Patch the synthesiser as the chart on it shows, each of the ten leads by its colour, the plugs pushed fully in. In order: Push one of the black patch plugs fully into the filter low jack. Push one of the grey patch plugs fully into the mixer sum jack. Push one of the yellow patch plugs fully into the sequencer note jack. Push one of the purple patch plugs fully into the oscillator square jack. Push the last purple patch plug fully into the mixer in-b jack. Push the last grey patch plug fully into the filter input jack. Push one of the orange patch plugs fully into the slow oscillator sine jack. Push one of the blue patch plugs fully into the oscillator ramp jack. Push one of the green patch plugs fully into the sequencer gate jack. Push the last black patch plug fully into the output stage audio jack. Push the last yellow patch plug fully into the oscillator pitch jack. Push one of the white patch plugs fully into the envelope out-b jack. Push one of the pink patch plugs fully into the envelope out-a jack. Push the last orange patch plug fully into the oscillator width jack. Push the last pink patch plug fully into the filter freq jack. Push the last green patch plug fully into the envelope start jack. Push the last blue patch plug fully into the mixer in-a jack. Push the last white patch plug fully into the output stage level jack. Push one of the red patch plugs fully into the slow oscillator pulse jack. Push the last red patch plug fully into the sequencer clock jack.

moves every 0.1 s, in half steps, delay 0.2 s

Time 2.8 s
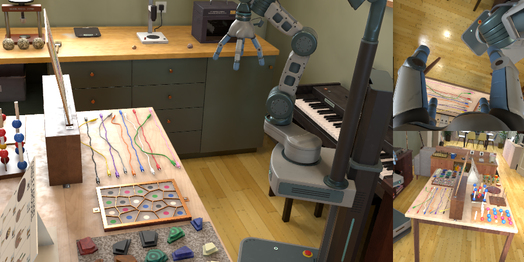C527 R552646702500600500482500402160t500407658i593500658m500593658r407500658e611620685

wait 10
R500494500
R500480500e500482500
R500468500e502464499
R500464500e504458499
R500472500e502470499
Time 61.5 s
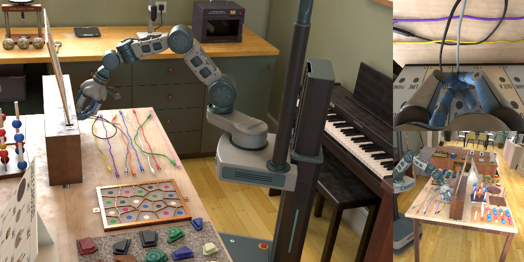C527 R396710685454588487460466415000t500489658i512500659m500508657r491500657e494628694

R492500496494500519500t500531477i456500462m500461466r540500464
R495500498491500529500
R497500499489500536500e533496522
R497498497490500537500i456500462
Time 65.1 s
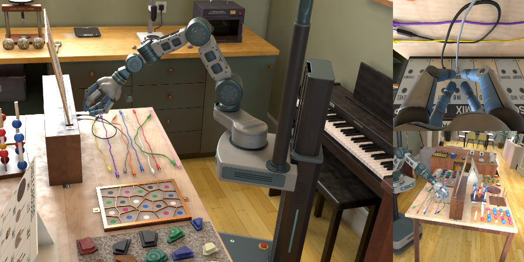C527 R407702686434572479473451417022t500479658i521500658m500521658r479500657e513620701

R538502451502460495500
R536504451502460493500
R533504450504462494500
R535504448504462494500
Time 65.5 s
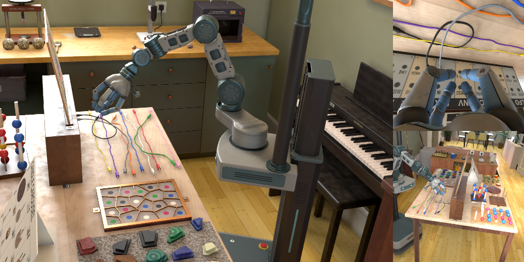C527 R418699677444574464494453412022t500479658i521500658m500521658r479500657e517618702

R535504448502460495500
R533506450503460497500
R533506450505462496500
R532504446505462496500
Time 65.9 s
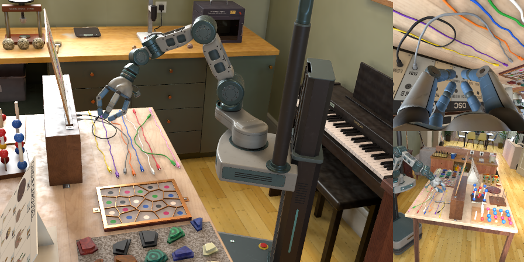C527 R426700666459578452518456412022t500479658i521500658m500521658r479500657e515619702

R530506445505462496500
R524508447503462497500
R518508443504462499500
R511508441506462498500
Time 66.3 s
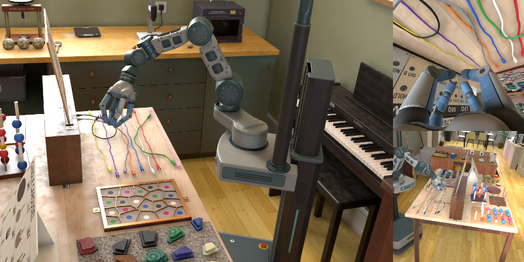C527 R433702655475580446541458419022t500479658i521500658m500521658r479500657e511621699

R504508439506462498500
R497512437506462498500
R495514436504462501500
R493512437504462501500
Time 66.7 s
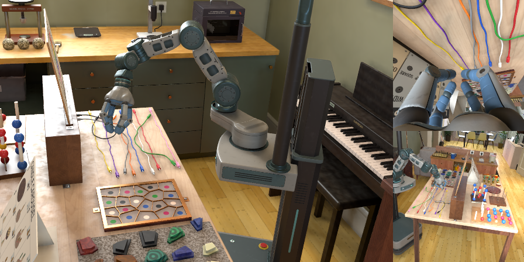C527 R436703642492583444561460432022t500479658i521500658m500521658r479500657e502624694

R493512437504462501500
R493516432506462500500
R497518431505464502500
R500520441503472501500e461532454
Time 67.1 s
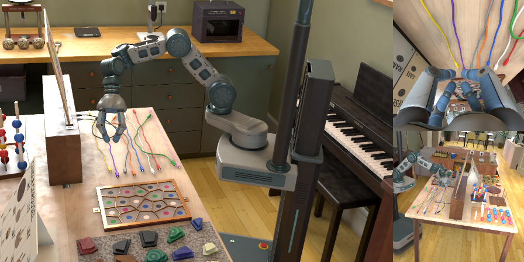C527 R435706629507585448578463450022t500479658i521500658m500521658r479500657e489630685

R502520457503482501500e474528467
R503516473
R504512486
R502506495
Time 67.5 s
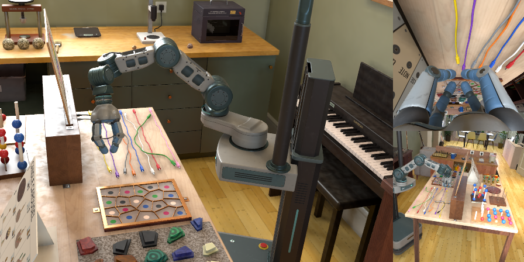C527 R435710616517587453587465467022t500479658i521500658m500521658r479500657e480637675

hold
R501500497
hold
R500500500
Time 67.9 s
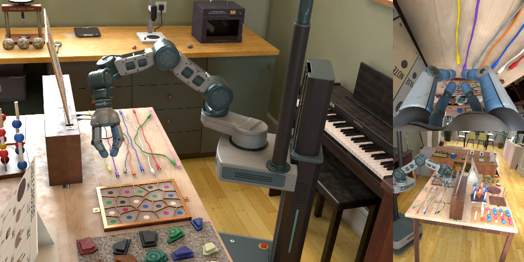C527 R436712614517587453588465467022t500479658i521500658m500521658r479500657e480638673

hold
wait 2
R498516501500494500500
R496532501502488499500
R496548501502484499500
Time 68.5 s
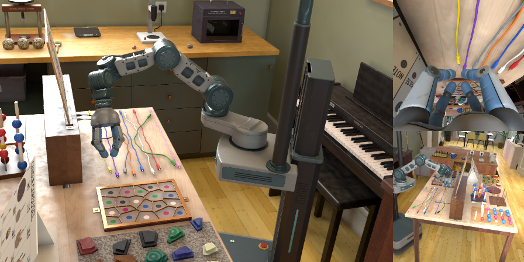C527 R436712614517587453588465467022t500479658i521500658m500521658r479500657e481638673

R498552501503484501500
R499540503
R498522501
R498508501
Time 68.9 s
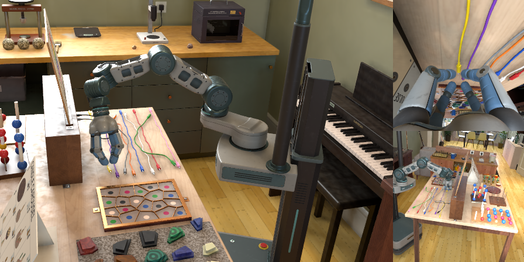C527 R435721614522587456591465476022t500479658i521500658m500521658r479500657e476643672

R502504499
R502502499
R500502500500498500500
hold
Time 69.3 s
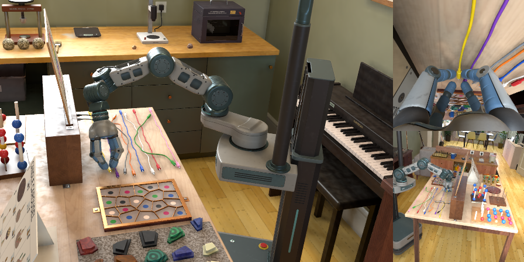C527 R435724615522587457591466477022t500479658i521500658m500521658r479500657e476645671

R500500500500500500500
hold
hold
Rt500505500i495500500m500495500r505500500
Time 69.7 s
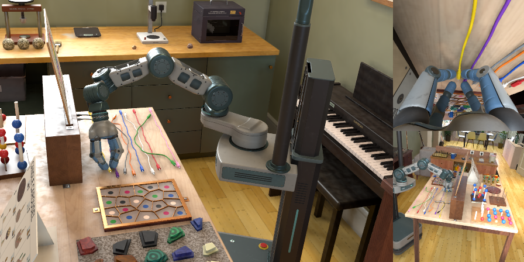C527 R435725615522587457591466477022t500479658i521500658m500521658r479500657e476645671

hold
Rt500506500i495500500m500495500r505500500
Rt500506500i494500500m500495500r505500500
Rt500506500i494500500m500495500r505500500
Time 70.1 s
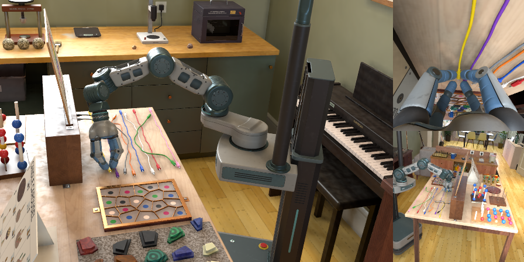C527 R435724615522587457591466477016t500483658i518500658m500518658r482500658e476645671

Rt500506500i494500500m500495500r505500500
Rt500507499i493500499m500495500r505500500
Ri491500499m500494500r506500500
Rt500505498i493500498m500495499r505500499
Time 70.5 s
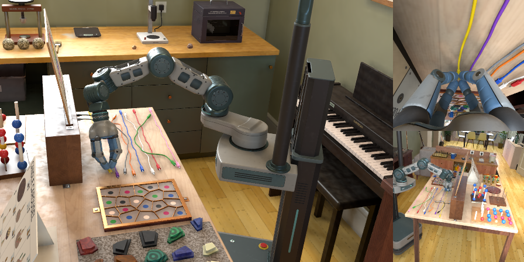C527 R435724615522587457591466477006t500487659i515500659m500512658r487500658e476645671

Rt500511494i485500492m500488493r512500493
Rt500518490i476500485m500479487r521500487
Rt500522487i470500480m500474482r527500482
Ri471500481m500475483
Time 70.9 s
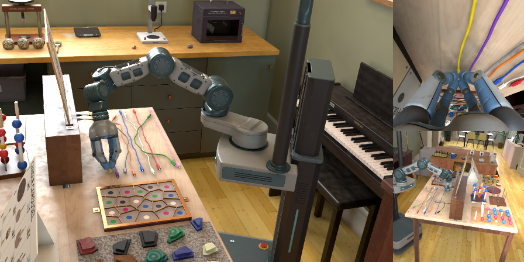C527 R435724615522587457591466477002t500489660i513500660m500510659r489500659e476645672

hold
Rt500517491i478500487m500482489r519500489
Rt500513494i484500492m500488494r513500493
hold
Rt500514493i482500490m500486492r515500492
Rt500515491i480500488m500484490r517500490
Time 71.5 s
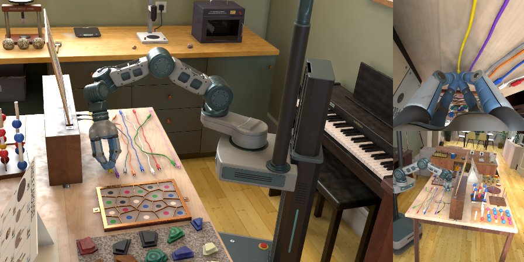C527 R435724615522587457591466477001t500489659i512500659m500509658r490500658e476645671

Rt500519490i475500485m500479487r522500487
Rt500524485i467500477m500472480r530500479
R500500500t500526484i465500475m500469478r532500477
Rt500527482i463500473m500468476r533500475
R500498500t500522487i470500481m500475484r526500483
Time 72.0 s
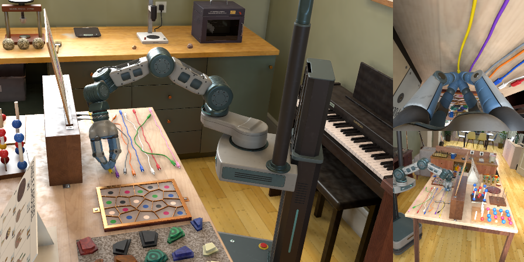C527 R435724615522587457591466477000t500489660i512500659m500509658r490500658e476645671

Rt500516491i478500487m500483490r518500489
R500496500
R500490500
R500480500
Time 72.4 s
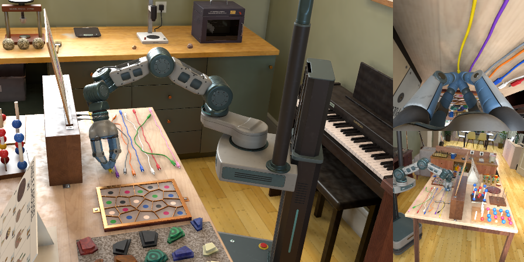C527 R435724615522587457591466477000t500489659i512500659m500508658r490500658e476645671

R498470501500508500500
R495464504500516500500
R494468506500526500500
R494478506500534500500
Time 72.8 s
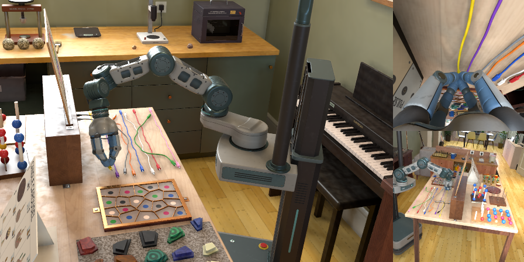C527 R435720615521587456591466475000t500489660i512500659m500509658r490500658e477643672

R494486506500536500500
R493490509500538500500
R490494508500538500500t500517490i476500486m500481488r520500488
R492496507500536500500t500519490i475500485m500479487r522500487
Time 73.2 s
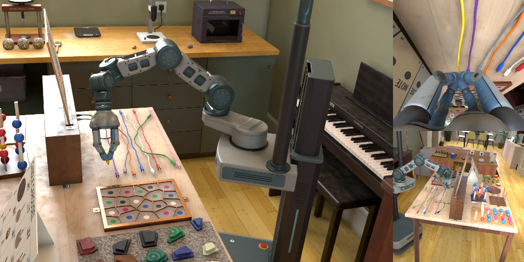C527 R433715616511587453583466456000t500489660i512500659m500509658r490500658e483637675

R492496507500536500500t500520489i473500483m500478486r524500485
R490496508500538500500t500521488i471500482m500476485r525500484
R490496508500538500500t500520488i473500483m500478486r524500485
R492496507501538502500t500517490i476500486m500481488r520500488
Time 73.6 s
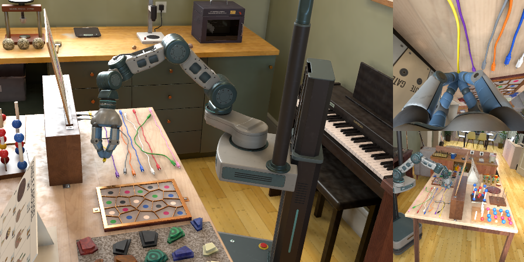C527 R431714617498587451568465435000t500490660i512500660m500508658r490500658e490632677

R494496506501536502500t500518489i475500484m500480487r522500486
R494494506500536500500t500517490i476500486m500481488r520500488
R491494505500538500500t500520489i473500483m500478486r524500485
R491496503500538500500t500517490i476500486m500481488r520500487
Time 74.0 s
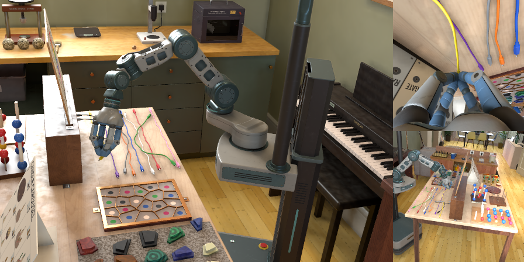C527 R429714619484587454547465419000t500489660i512500659m500508658r490500658e496627678

R494496502502536499500t500520489i473500483m500478486r524500485
R494494502502536499500t500516491i478500487m500483490r519500489
R494494502500538500500t500519489i475500484m500480487r522500486
R494494502501538502500t500521488i471500482m500476485r525500484
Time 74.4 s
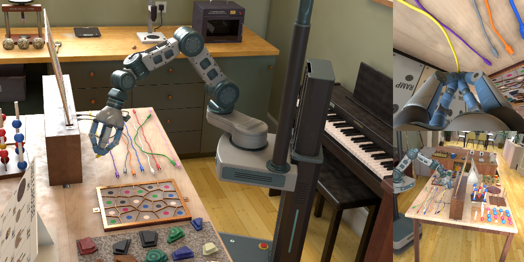C527 R427713620473587460523465409000t500489660i512500659m500508658r490500658e501624676

R496494499501536502500
R496494499500536500500t500523486i468500479m500473482r528500481
R496494499502538499500t500518490i475500485m500481488r521500487
R495494498502538499500t500517490i476500486r520500488
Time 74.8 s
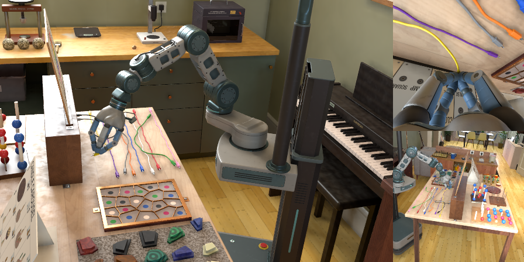C527 R425711621462587469498465406000t500490660i512500660m500508658r490500658e505622674

R492496496500536500500
R489496498500534500500t500516491i478500487m500483489r519500489e499508479
R477496495500526500500
R470500492500514500500
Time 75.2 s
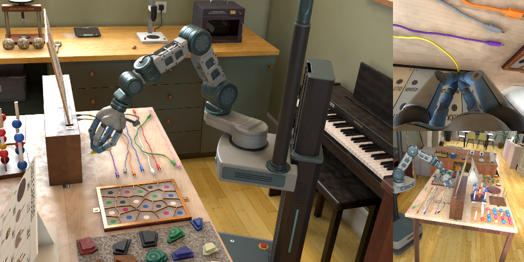C527 R424710621456587480472465410000t500489659i512500660m500508658r490500658e507621669

R469502490500506500500
R477500493
R484498497
R488498496
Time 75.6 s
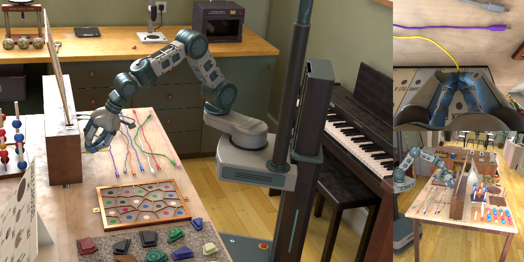C527 R418710619454588486461465415000t500489659i512500660m500509658r490500658e503624665

hold
hold
hold
hold
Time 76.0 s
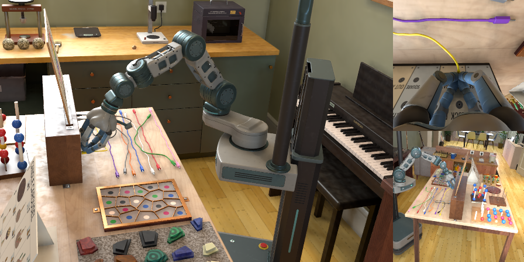C527 R416710619454588486460466415000t500489660i512500659m500509657r490500658e501624664

R497500499t500519489i474500484m500479487r523500486
Rt500521488i472500482m500477485r525500484
Rm500476485
R497500499t500524485i467500478m500472481r529500480
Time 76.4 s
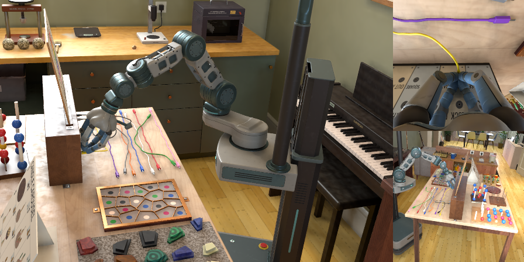C527 R416710619454588486460466415000t500489660i512500659m500508657r490500658e501625664

R496500499501500502500t500527483i463500474m500469477r533500476
R495500498499500504500t500529480i460500469m500465472r537500471
R495500498498500507500t500532477i457500464m500462468r540500467
R495500498494500519500t500534475i454500460m500460464r542500463
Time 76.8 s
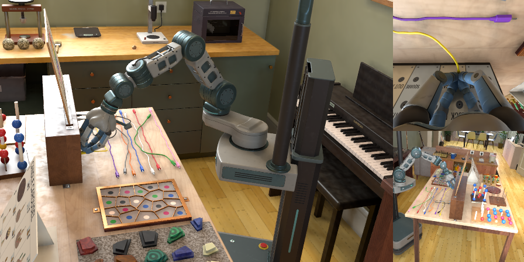C527 R415710619453587486461466415000t500489660i512500659m500508657r490500658e501625663

R496500499492500530500
R496498499490500537500
R494498500488500538500
R487498498492500526500
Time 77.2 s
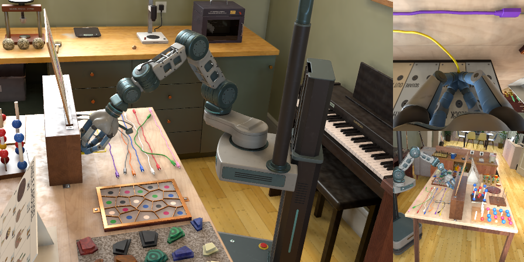C527 R415710618441579483466457416000t500490659i512500659m500507657r491500658e504624665

R482496498496500512500
R478494497498500501500
R475494496501500496500
R475494496501500497500
